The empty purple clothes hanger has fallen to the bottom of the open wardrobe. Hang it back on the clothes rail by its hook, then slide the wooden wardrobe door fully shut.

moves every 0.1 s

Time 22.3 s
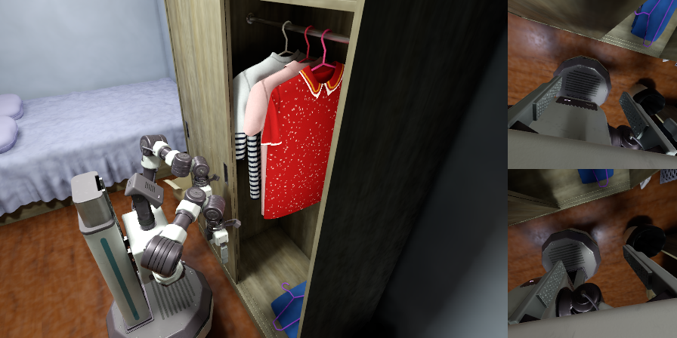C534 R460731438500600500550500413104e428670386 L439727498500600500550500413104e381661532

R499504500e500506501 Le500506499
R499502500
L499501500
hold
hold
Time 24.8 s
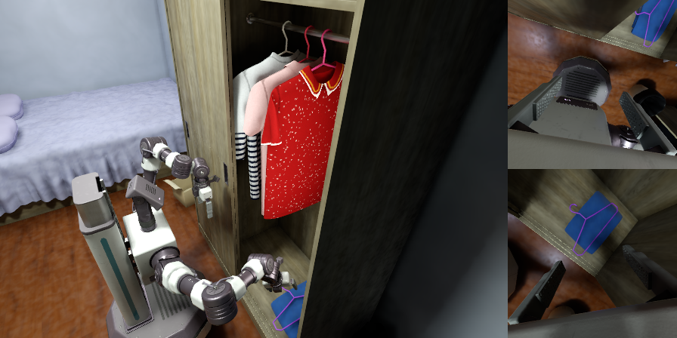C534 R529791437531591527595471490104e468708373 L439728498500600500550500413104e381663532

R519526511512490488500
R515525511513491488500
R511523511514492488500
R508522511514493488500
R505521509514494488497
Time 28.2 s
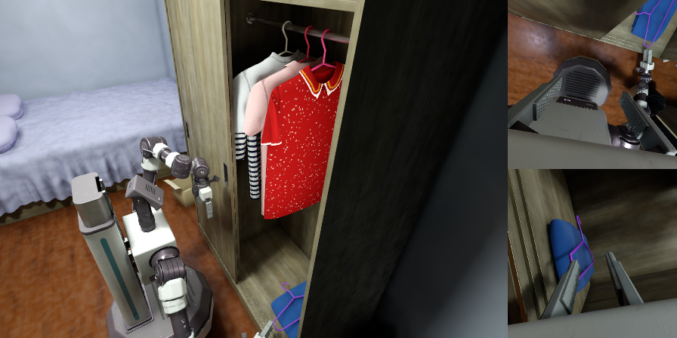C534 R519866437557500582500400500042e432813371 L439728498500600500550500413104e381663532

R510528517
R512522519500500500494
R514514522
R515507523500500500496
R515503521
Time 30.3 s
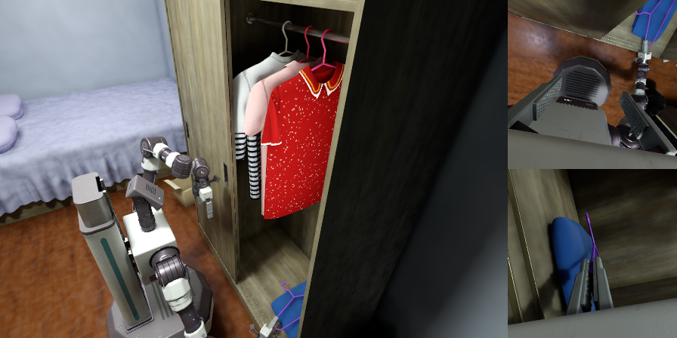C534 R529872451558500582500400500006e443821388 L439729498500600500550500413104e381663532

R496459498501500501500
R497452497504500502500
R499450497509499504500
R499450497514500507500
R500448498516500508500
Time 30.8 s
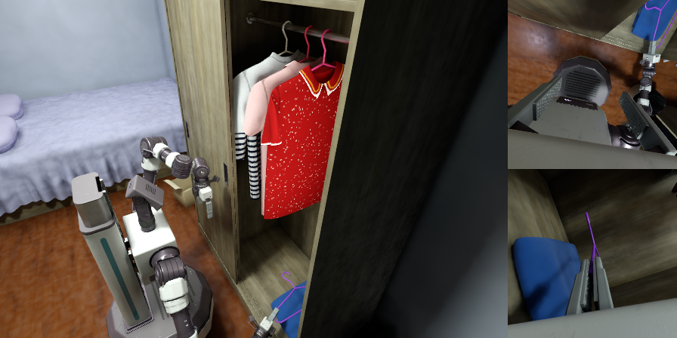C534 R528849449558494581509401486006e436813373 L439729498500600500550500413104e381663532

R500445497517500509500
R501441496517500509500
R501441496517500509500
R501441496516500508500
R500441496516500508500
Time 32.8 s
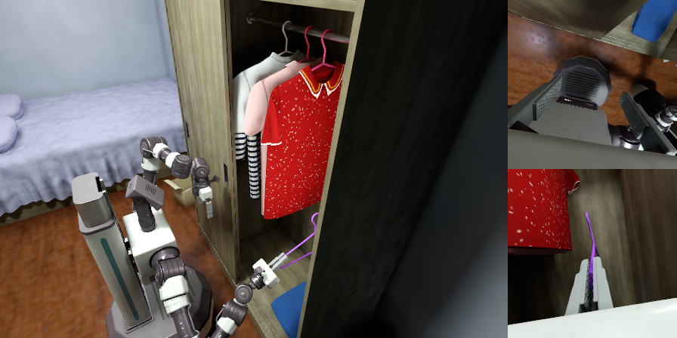C534 R531731440577459548550493414006e444794359 L439729498500600500550500413104e381663532

R500444497509500504500e527452487
R500444499505500502500e523445486
R499444500
R498443500
R498444500
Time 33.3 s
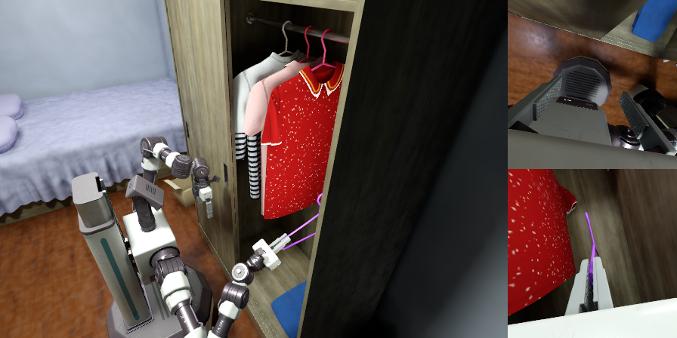C534 R532702439578458546550500414006e456766353 L439729498500600500550500413104e381663532

R499450500
R499456499
R498474500
R498489500
hold
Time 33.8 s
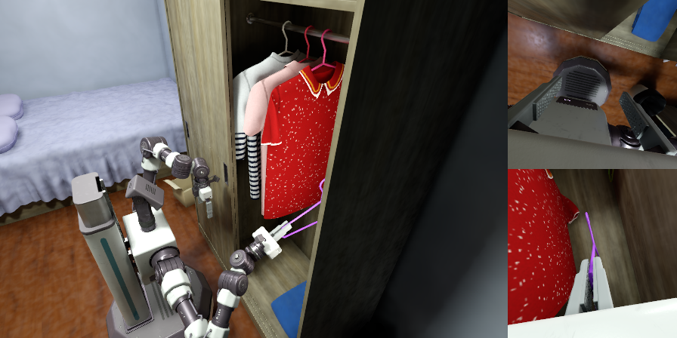C534 R532688439579458546550500414006e459751353 L439729498500600500550500413104e381663532

hold
hold
hold
R498499501
hold
R498499501
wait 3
R498497500 L499498500
R498494500e500496500 L499495500e500496498
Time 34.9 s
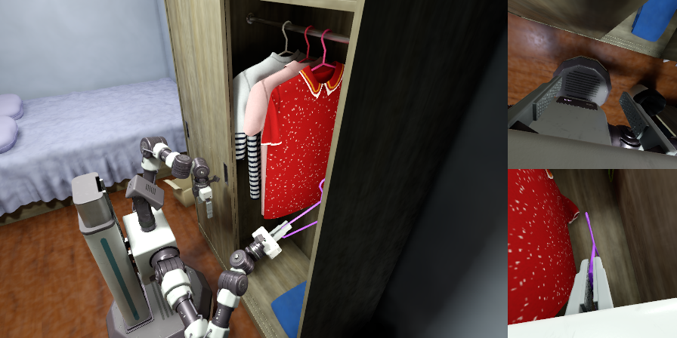C534 R531688439579458546550500414006e459750353 L439728498500600500550500413104e381663532

R498490500e499492500 L498491500e500492499
R499487500e500489500 L498487500e501488500
R499485501e500486500 L499485500e501485500
R499481500e500483500 L500482500e502481500
R498477500e500480500 L499479501e501479500
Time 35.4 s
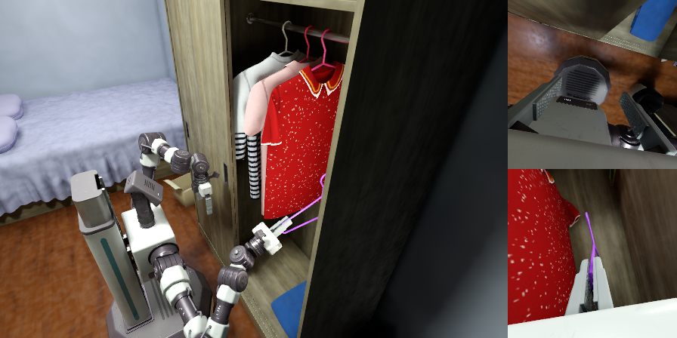C534 R532681439579458546550500414006e459744353 L439722498500600500550500413104e381656532

R498474500e500477500 L498475501e500478498
R498472501e501474500 L498472500e498477494
R499472501e501474500 L499473500e498477494
R499476500e500478500 L500477500e500478497
R499477500e500480500 L499478500e501479499
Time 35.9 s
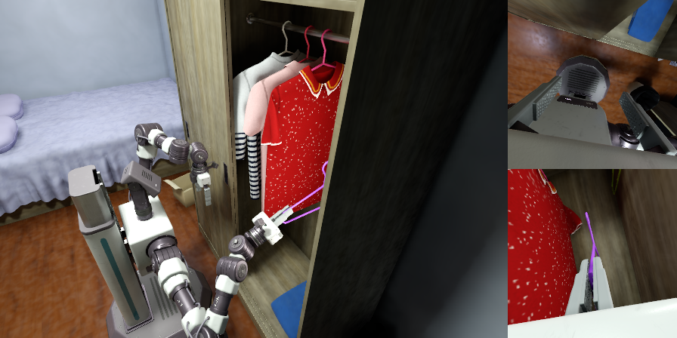C534 R531668439579458546550500414006e459731353 L439709498500600500550500413104e380644530

R498477500e500480500 L499478500e501479499
R498476500e500479500 L499477500e501479499
R498477501e500479500 L499477501e501478499
R498476500e500478500 L499477501e501478499
R498478500e499480500 L498479500e502479500
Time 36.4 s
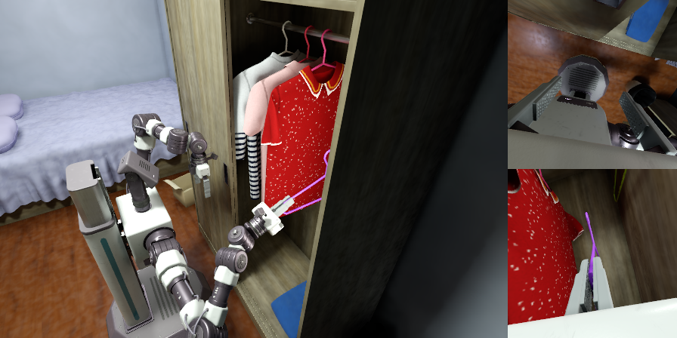C534 R531657439579458546550500414006e459719353 L439697498500600500550500413104e380633530

R499479500e499481500 L498480500e502479501
R499478501e500480500 L499478500e501478499
R498475501e500477500 L499476501e500477498
R498476500e500478500 L499477500e501478499
R498478500e500480500 L498479500e502479500
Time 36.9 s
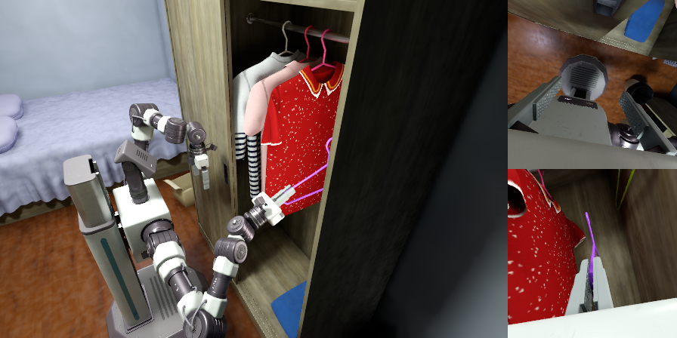C534 R531645439579458546550500414006e459708353 L439686498500600500550500413104e380621530

R499479500e500481500 L499479500e502479500
R498476500e500478500 L499477501e501478498
R498476501e500479500 L499477501e501479499
R498477501e500479500 L498478500e501479499
R498478500e500480500 L499479500e502479500
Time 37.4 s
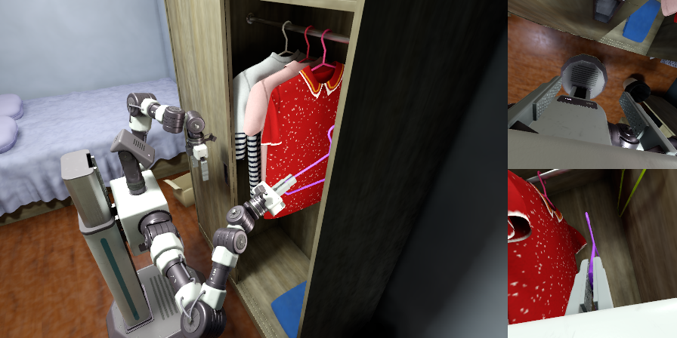C534 R531634439579458546550500414006e459697353 L439674498500600500550500414104e380610530

R498476500e500479500 L499477500e501478498
R499476500e500479500 L499477500e501478499
R499476500e500478500 L498477500e501478499
R498477501e500479500 L498478501e502478500
R498477501e500479500 L499478501e501478499
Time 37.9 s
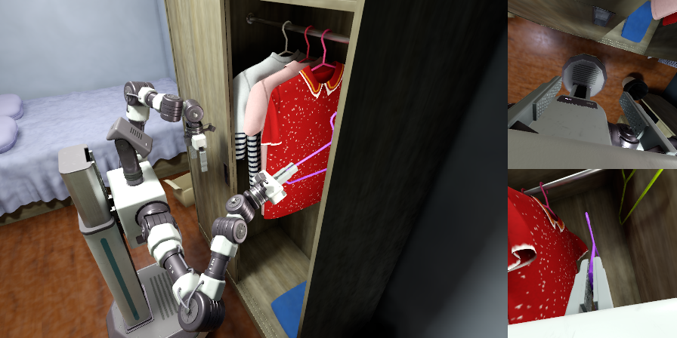C534 R532624439579458546550500414006e459685353 L439664498500600500550500413104e380599530

R498476500e500479500 L499477500e501478499
R498476500e500478500 L498477500e501478499
R498476500e500479500 L498477500e502479499
R498477501e500479500 L499478501e502479499
R498477501e500479500 L499478500e501478498
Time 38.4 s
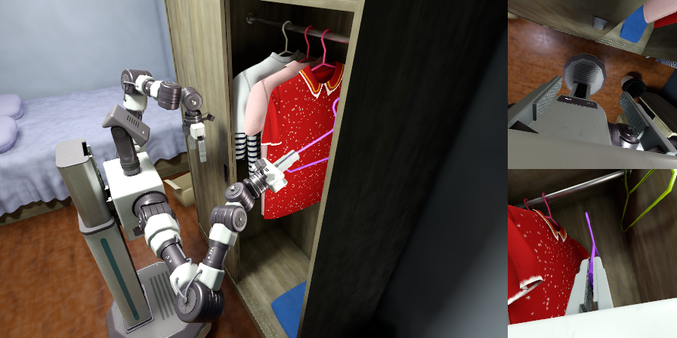C534 R532611439579458546550500414006e459674353 L439651498500600500550500413104e380587530

R498478500e500480500 L498479500e501478500
R498476500e500479500 L498477500e501478499
R498476500e500479500 L498477501e502478500
R498476501e500478500 L499477501e501478499
R498477501e500479500 L499478501e501478499
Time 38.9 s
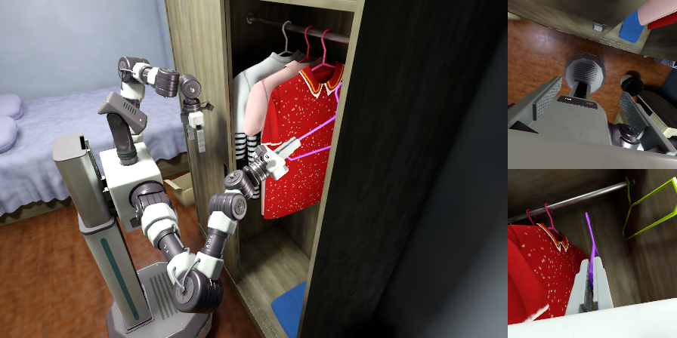C534 R532600439579458546550500414006e459662353 L439640498500600500550500413104e380575530

R498477500e500479500 L499477500e502478499
R498478500e499480500 L498479500e503478501
R498482500e499483499 L498482500e505479504
R498485501e499487500 L498486501e504484504
R498488501e500490500 L498489501e503489501
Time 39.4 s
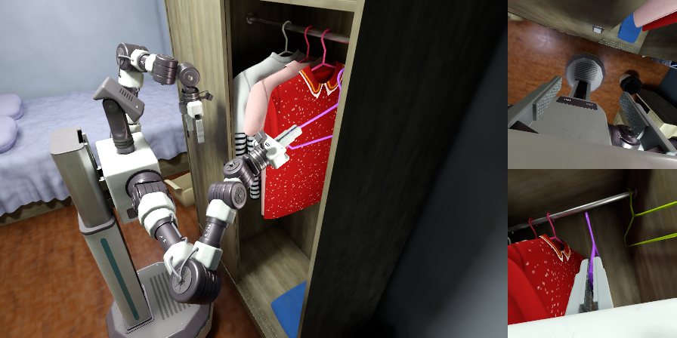C534 R531590439579458546550500414006e459652353 L439630498500600500550500413104e381565532

R498491500 L498493500e501494499
L499496500
hold
hold
hold
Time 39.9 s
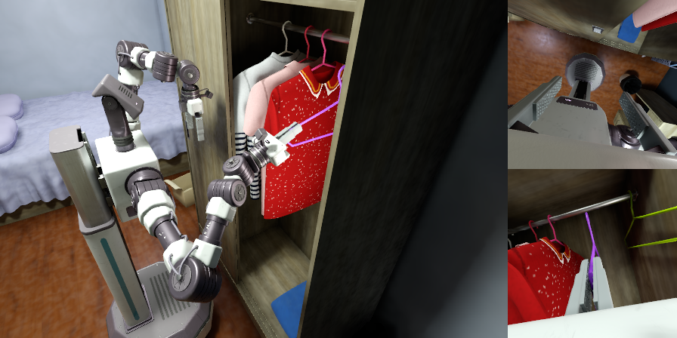C534 R531588439579458546550500414006e459651353 L439629498500600500550500413104e381563532

R500483502
R502468503
R504459505500500499500
R504459505
R505462505 L498499500
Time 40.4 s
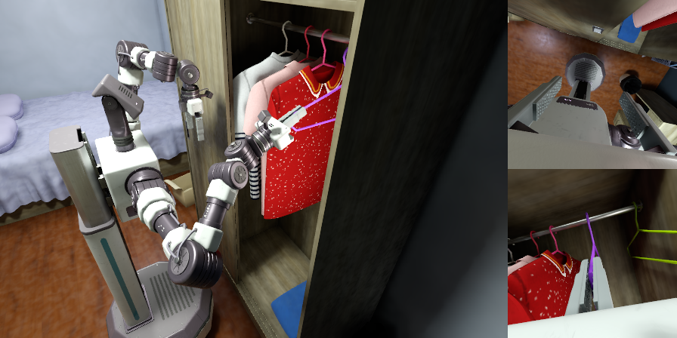C534 R534574441578458546550500414006e460636355 L439629498500600500550500413104e381563532

R505466504
R506470505
R508475506
R511484508
R513494509
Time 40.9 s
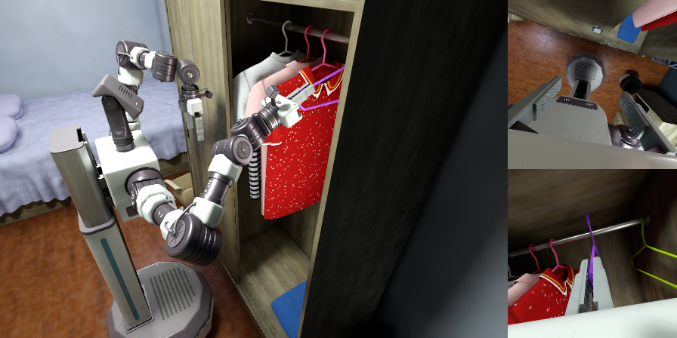C534 R539561443578458546550500414006e461622359 L439629498500600500550500413104e381563532

R512502508
R509506506
R506509505
R505510504
R505511505
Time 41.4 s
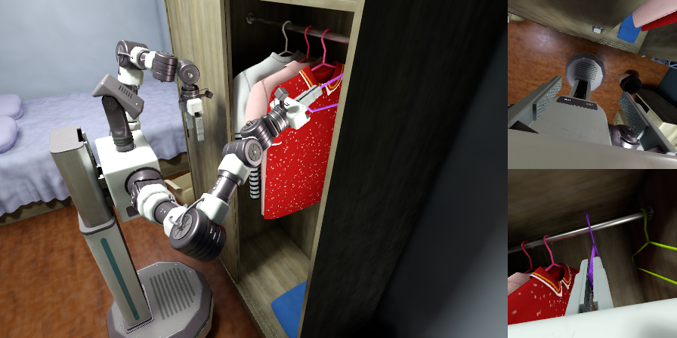C534 R544564446578458546550500414006e463621361 L439628498500600500550500413104e381563532

R504511505
R503511504
R501510502
R499508501
R498507500
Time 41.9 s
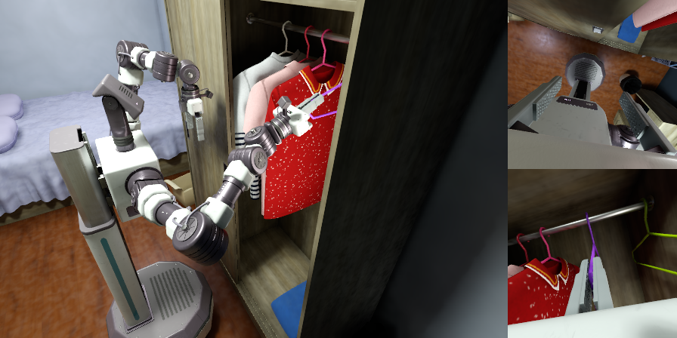C534 R546570448578458546550500414006e464624361 L439629498500600500550500413104e381563532

R497504500
hold
hold
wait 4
R497497501
hold
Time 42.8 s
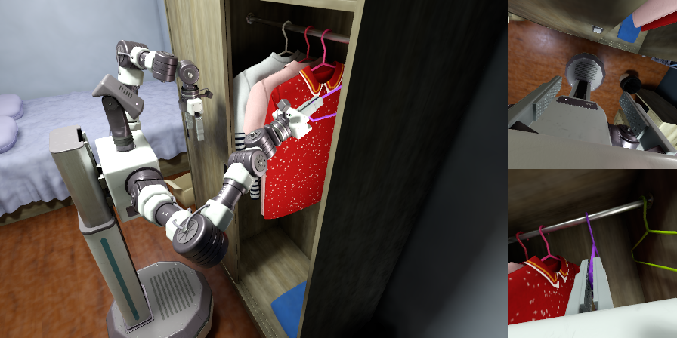C534 R546572448578458546550500414006e464625360 L439628498500600500550500413104e381563532

hold
R498499500
R498499500501500500534
hold
R498499501500500500500
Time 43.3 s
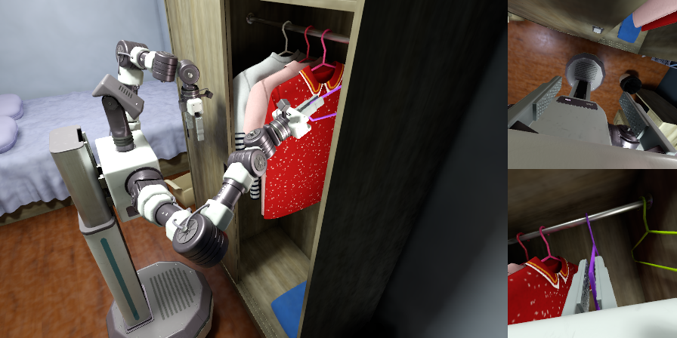C534 R546571448578458545550500414011e464625360 L439628498500600500550500413104e381563532

hold
hold
hold
R497500499
R489506495501498497500
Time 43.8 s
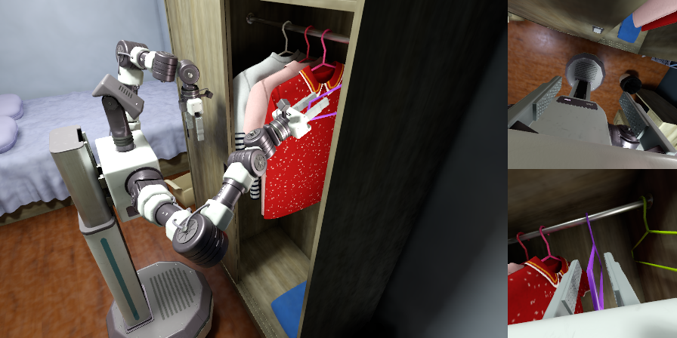C534 R546572448578458546550500414040e464625360 L439628498500600500550500413104e381563532

R479513491502496495500
R470522486504495493500
R464527483505493492500
R461532482506492490500
R459535484506492489500e478570491
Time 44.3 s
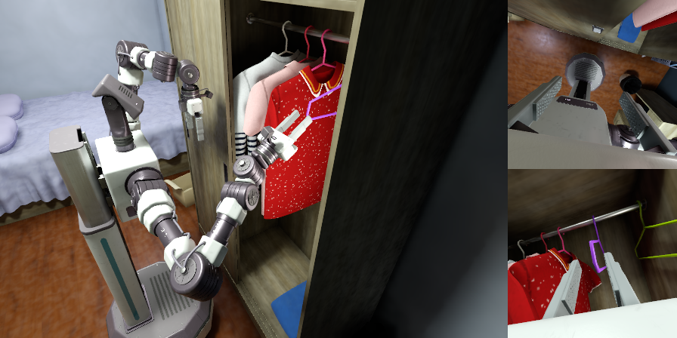C534 R533582441570447549557500418040e459652353 L439628498500600500550500413104e381563532

R459539487506492489500e473566495
R460540490506493489500
R463543495507493489500
R467546501506493490496
R471547509506494491500
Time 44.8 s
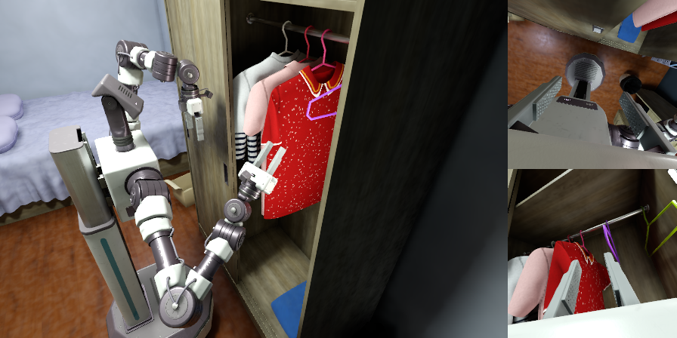C534 R514603436552431550567497426040e445684354 L439628498500600500550500413104e381563532

R474548516505495492487
R477546523503496494500
R479545528502497496486
R479544532
R479543534500499499488
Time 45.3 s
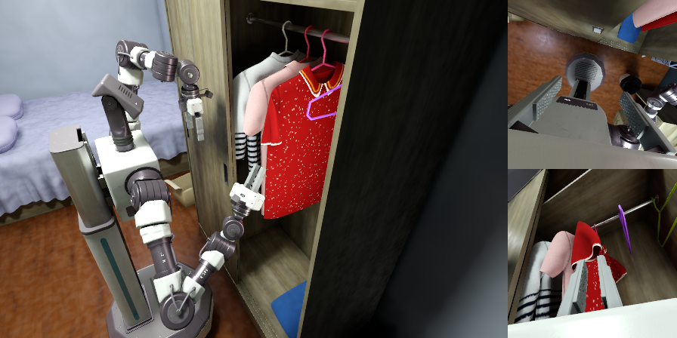C534 R503627446541422548571495430018e436708367 L439628498500600500550500413104e381563532

R479541536498499499500
R478540537497499500487
R476539537497499501500
R475538537496499502500
R474536538496500503500
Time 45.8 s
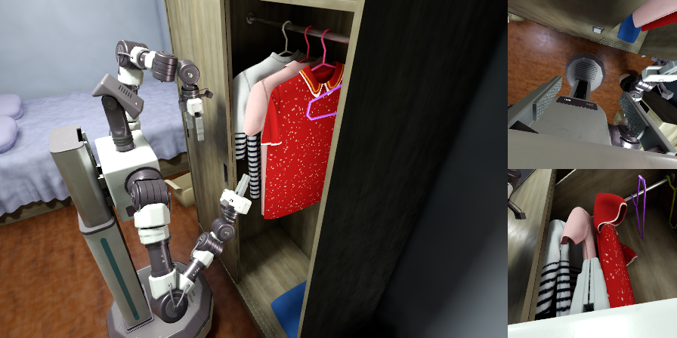C534 R490651466542425551572493431000e424722380 L439628498500600500550500413104e381563532

R473535538496501504500
R471535538495501504500
R471534537495501504500
R470533537495501505500e472510522
R470531538495502506500e470509524
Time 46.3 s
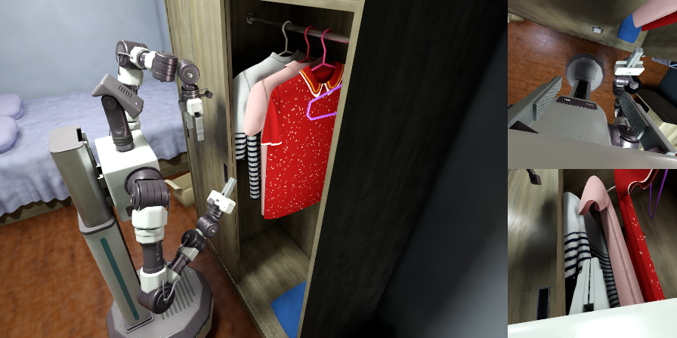C534 R476669486549432555571494430000e409730392 L439628498500600500550500413104e381563531

R471530540495503507500
R472528541495504507500
R473526542495505508500
R477522540496505509500
R482517535497506508500
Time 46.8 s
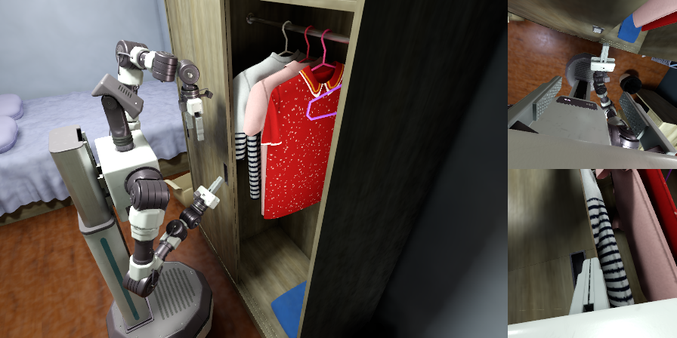C534 R463683507562444555565498424000e389733411 L439628498500600500550500413104e381563531

R487512528497505507500
R493506517
hold
R500500499500500500500
hold
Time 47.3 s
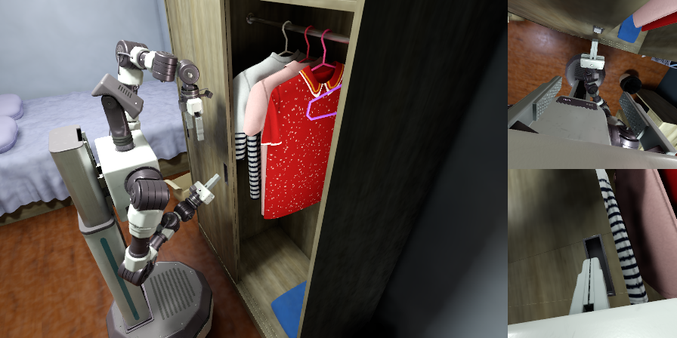C534 R459687515568450553562500421000e382732419 L439629499500600500550500413104e381563531

R501500500
R507501503
R514501507
R516501508
R514501507
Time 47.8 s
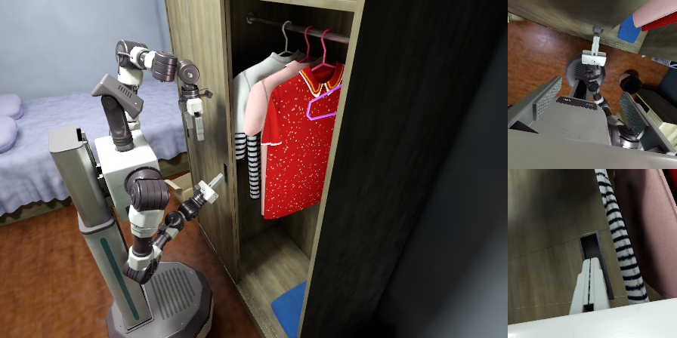C534 R464687517568450553562500421000e386734423 L439629499500600500550500413104e381563531

R512500506
R510499505
R508499499
R507499491
R508499485500501501500
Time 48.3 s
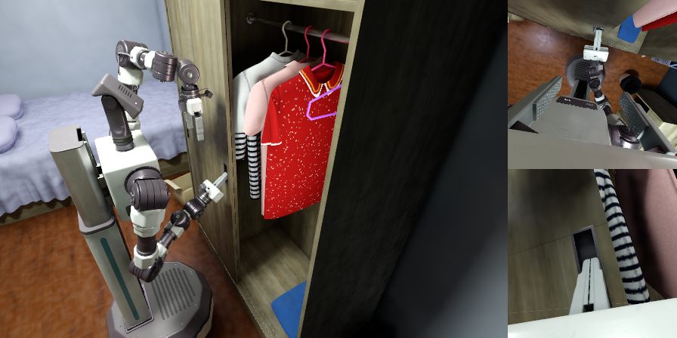C534 R468687519567450555563500422000e390735424 L438628499500600500550500414104e381563532

R511499480
R515499473501504500500
R520499465501506500500
R524499458501508500500
R526499454501508500500
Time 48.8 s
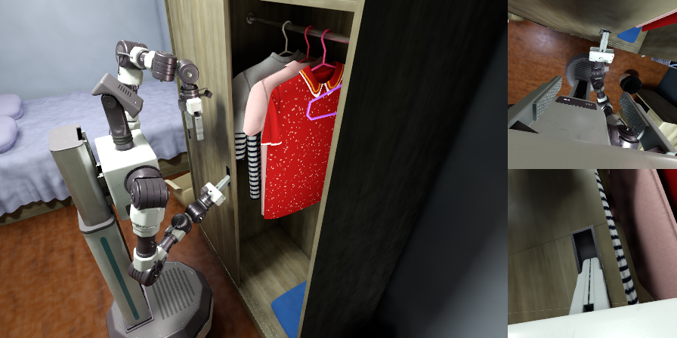C534 R473687512569450553561500421000e392735419 L438629499500600500550500413104e382563531

R529499449501509500500
R531499445501509500500
R533499441501510500500
R534499439501510500500
R535499437501510500500
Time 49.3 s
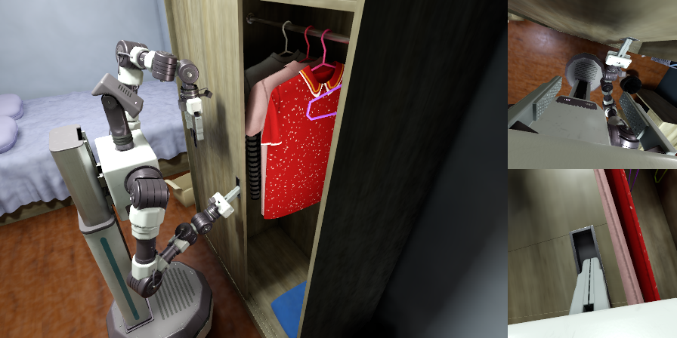C534 R484687493573450547554500416000e395733407 L438628499500600500550500413104e381563531

R535499436501510500500
R534499437501508500500
R534499438501507500500
R533499438
R533499439
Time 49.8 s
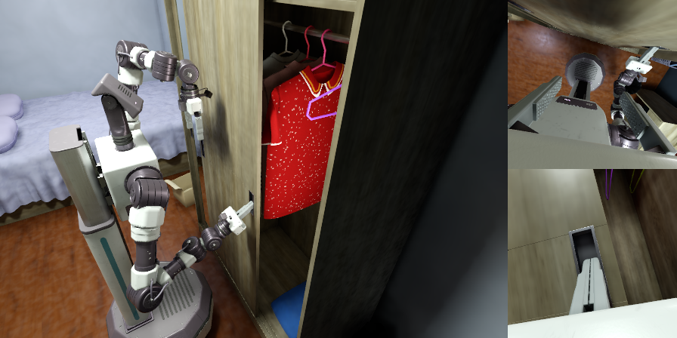C534 R500687465576450541548500412000e401728390 L438628499500600500550500413104e381563531

R533499438
R533500438e515481467
R533500438e514481469
R533500438500505500500e512482474
R533500439
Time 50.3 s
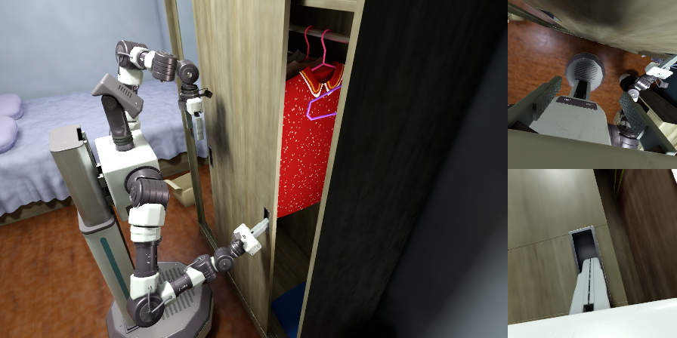C534 R513687443576450541548500412000e409718373 L438629499500600500550500413104e381563531

R533500439
R533500438
R533500438
R532500441
R529500445
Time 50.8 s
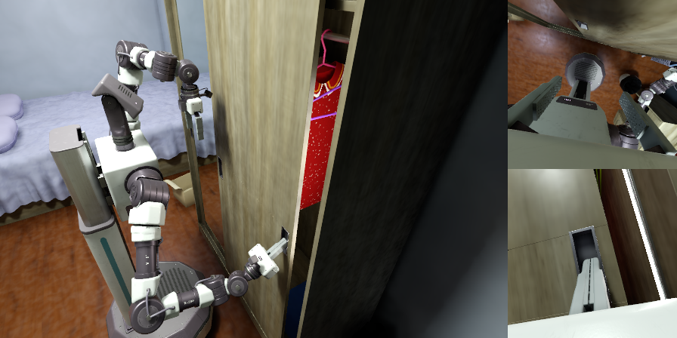C534 R528687417576450541547500412000e414711365 L438628499500600500550500413104e381563531

R525500452
R521500459
R516500467
R512500474
R508500481
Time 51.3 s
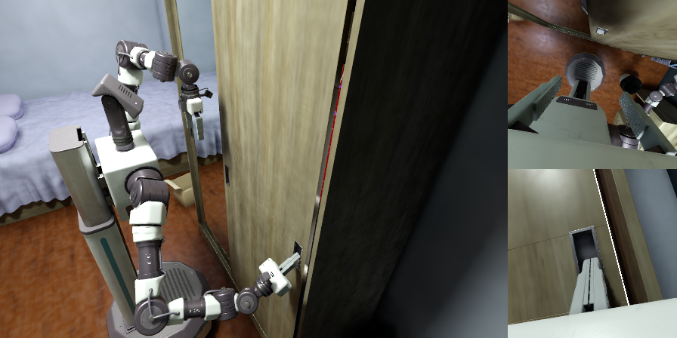C534 R537687403576450541547500412000e419708363 L439629499500600500550500413104e381563531

hold
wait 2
R504500488
R505500487
R506500485
R507500484
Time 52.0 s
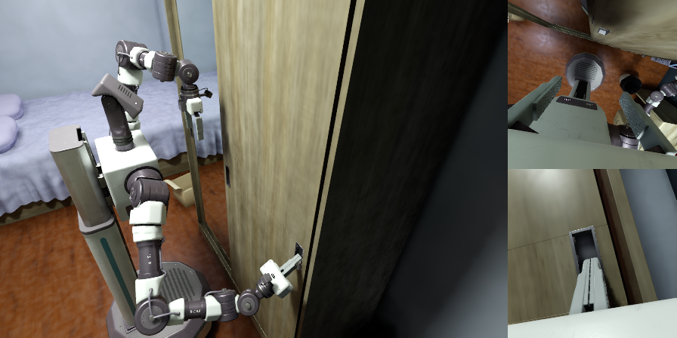C534 R537687402576450541547500412000e419708363 L438628499500600500550500413104e381563531

R507500484
R507500484
R507500484
R507500484
R507500484
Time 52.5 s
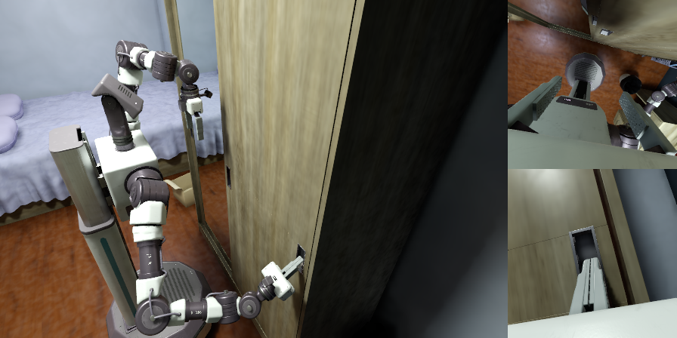C534 R538687400577450541547500412000e420708363 L438628499500600500550500413104e381563531

R507500484
R507500484
R507500484
R507500484
R508500483
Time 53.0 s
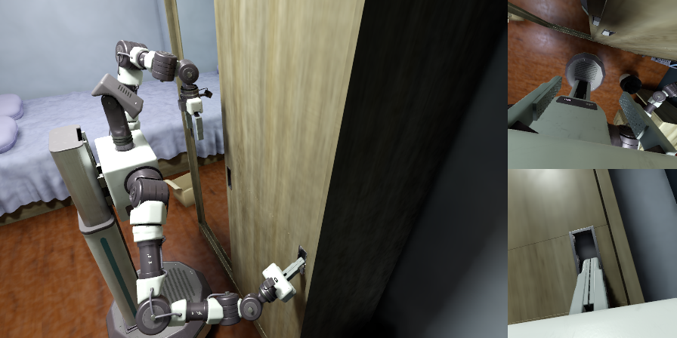C534 R539687398576450541548500412000e421708363 L438628499500600500550500413104e381563531

R509500481
R501501497500500500500
hold
hold
hold
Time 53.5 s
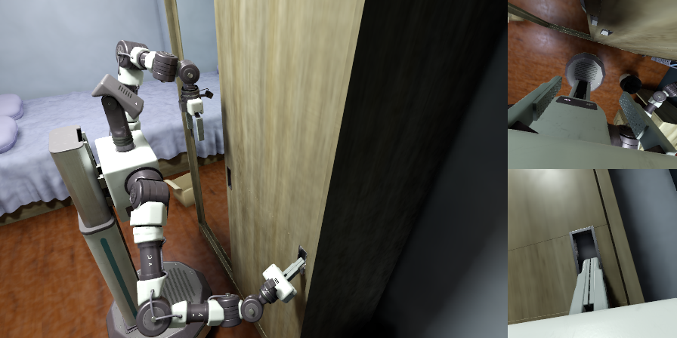C534 R539687398575450543550500413000e421707362 L439628498500600500550500413104e381563531

R501501495
R501501496
R499501496
R493502492
R484503489500502501540
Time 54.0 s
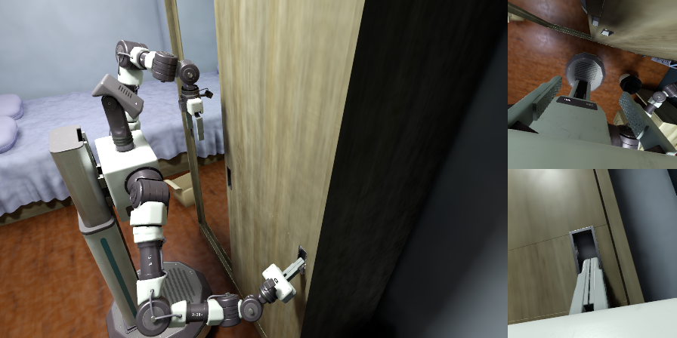C534 R539687398575450542549500413000e420707362 L439629499500600500550500414104e381563531

R474503485500502500540
R467503483500501500540
R462504484500500500540
R461504486500500500540
R464504487500500499540 L499500502
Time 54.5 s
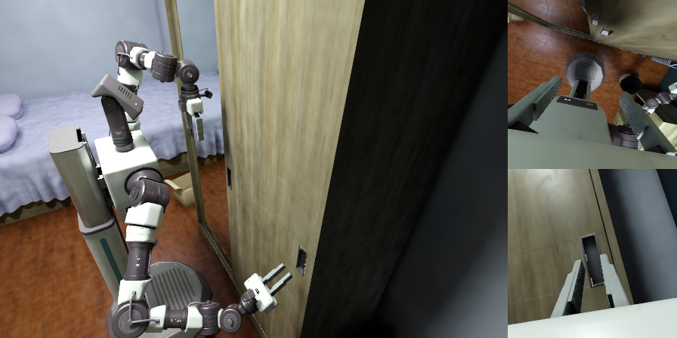C534 R522690390577451541548501412032e404705359 L439628498500600500550500413104e381563532

R469503488500500499540
R476502490500500499540
R483501494500500499540
R491500497500500500540
R497499500500500500536
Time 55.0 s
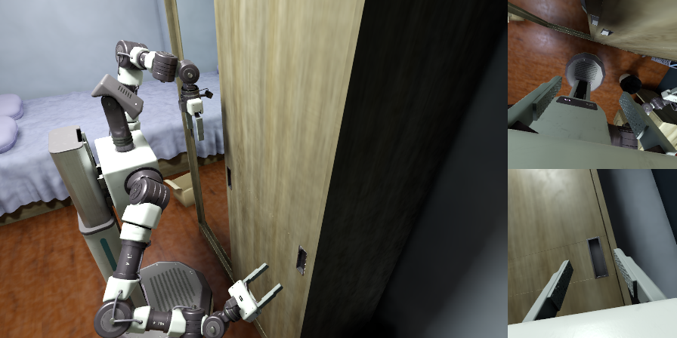C534 R512692385576450541548501412077e394703359 L439629498500600500550500413104e381563532

hold
hold
hold
hold
R499499500
R499500500
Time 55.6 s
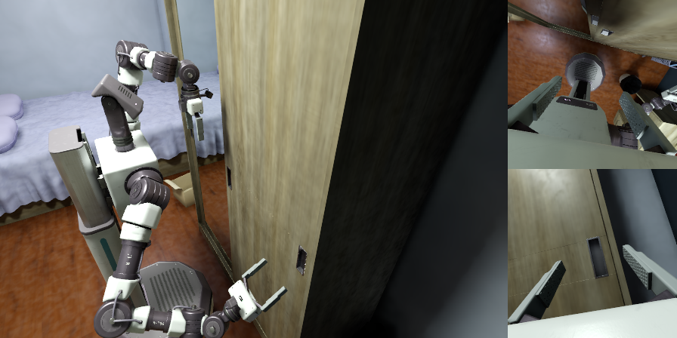C534 R512692386576450541548500412104e395703360 L439629498500600500550500413104e381563532

hold
R499499500
hold
hold
hold
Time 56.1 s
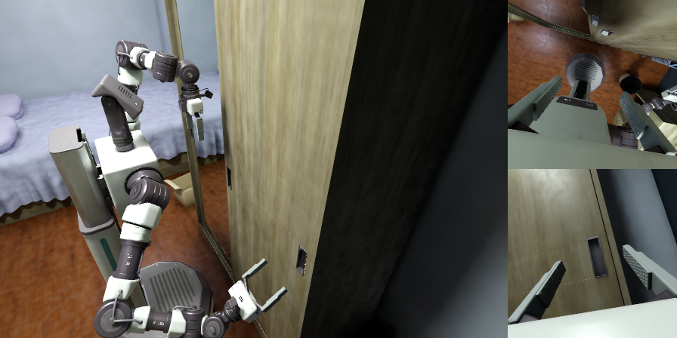C534 R512692385576450541548500412104e395703360 L439629498500600500550500413104e381563532

hold
hold
hold
hold
hold
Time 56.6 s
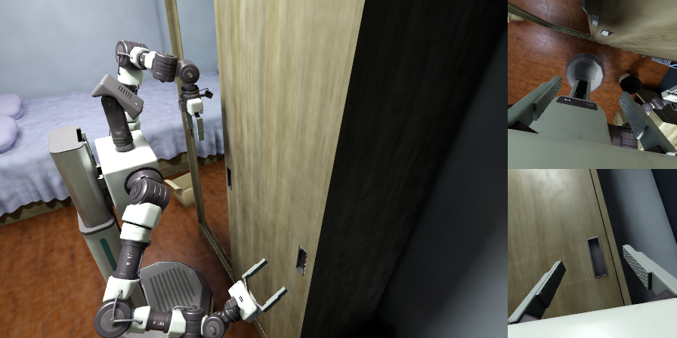C534 R512692385576450541548500412104e395703360 L439629498500600500550500413104e381563532

done
